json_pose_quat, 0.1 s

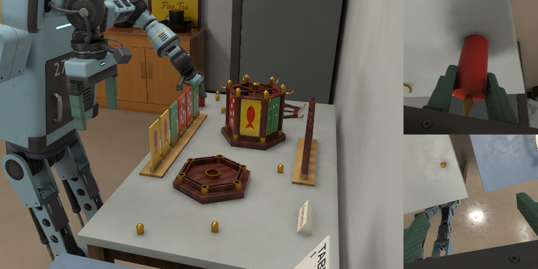R 412 -381 372, 0 0 -100, 0 -100 0, 110. L 283 664 58, 29 47 -83, -85 52 0, 35. Base. Camera 873 -1068 690, -29 86 -42, 95 32 0
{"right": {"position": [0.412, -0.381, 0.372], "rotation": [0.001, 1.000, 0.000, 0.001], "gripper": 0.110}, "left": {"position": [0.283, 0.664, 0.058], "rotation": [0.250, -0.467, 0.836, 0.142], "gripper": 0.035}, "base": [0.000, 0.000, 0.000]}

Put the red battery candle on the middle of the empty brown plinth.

{"right": {"rotation": [0.000, 1.000, -0.001, 0.002]}, "left": {"position": [0.283, 0.664, 0.068], "gripper": 0.025}}
